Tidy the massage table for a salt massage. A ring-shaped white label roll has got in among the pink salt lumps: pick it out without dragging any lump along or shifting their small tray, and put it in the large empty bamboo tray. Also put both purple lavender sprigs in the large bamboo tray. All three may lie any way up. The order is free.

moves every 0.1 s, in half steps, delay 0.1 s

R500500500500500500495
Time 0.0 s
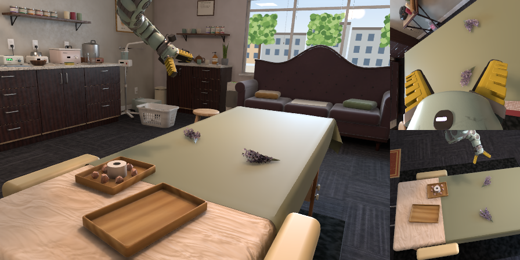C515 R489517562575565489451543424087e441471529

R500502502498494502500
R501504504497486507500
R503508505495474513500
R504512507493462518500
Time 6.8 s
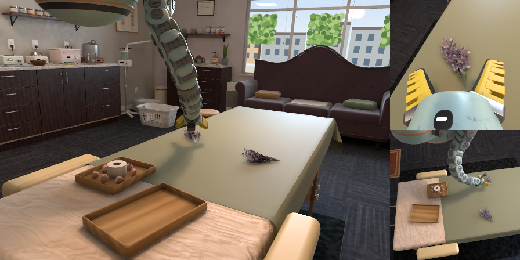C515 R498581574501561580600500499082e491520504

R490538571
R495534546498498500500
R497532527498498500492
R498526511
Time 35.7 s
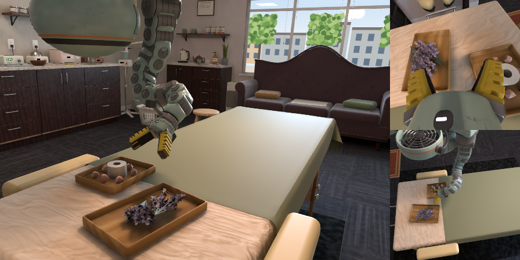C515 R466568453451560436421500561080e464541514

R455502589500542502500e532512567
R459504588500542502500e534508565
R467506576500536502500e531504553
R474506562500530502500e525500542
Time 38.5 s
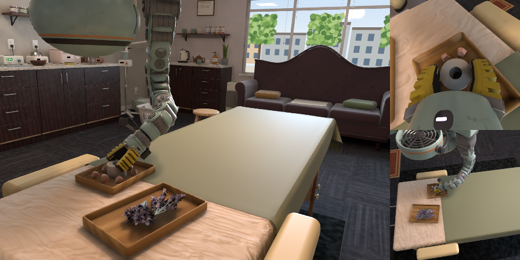C515 R440587471435559452441500581055e468548536

R500502500500500500490
R500494500500500500490
R500482500500500500490
R498464500
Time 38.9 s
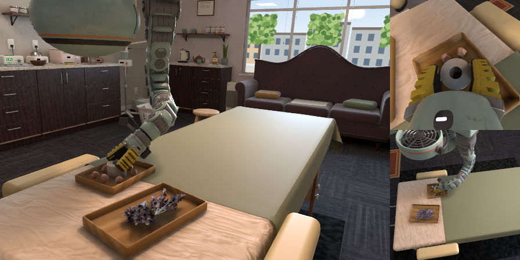C515 R440586471435559452441500581054e468547536

R498446500e497484505
R500434498e496482503
R499438496e495484497
R500454498
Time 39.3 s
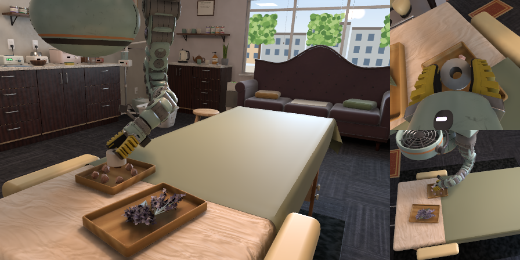C515 R440575471435559452441501581054e467544537

R498476498
hold
hold
hold
R507496476500492500500
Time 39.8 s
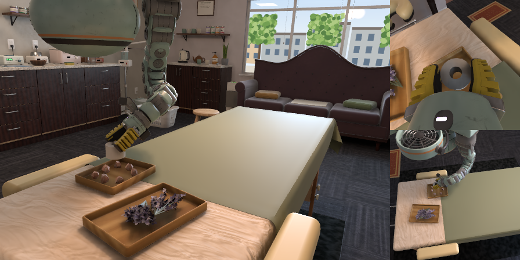C515 R440571471435559452441500581054e466543536

R516490450498484500500
R525486421498476500500
R530486408498470500500e504504442
R532488399498466500500e503504436
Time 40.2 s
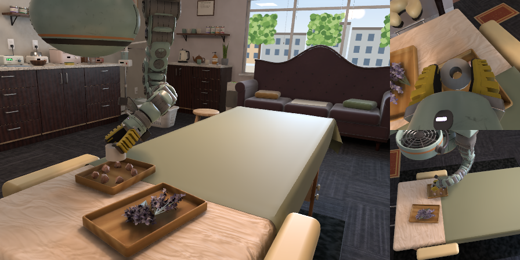C515 R443570462439558446434500575054e466544530

R534490397498466500500e499502435
R532496399498466500500e495500434
R534500399498464498500e494500432
R535506401498464498500e492498432
